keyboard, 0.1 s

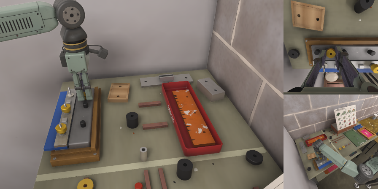R -188 411 589, 0 100 0, 12 0 -99, 26. Base. Camera 484, -2 59 81, 100 3 0

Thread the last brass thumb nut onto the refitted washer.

> r3 x11
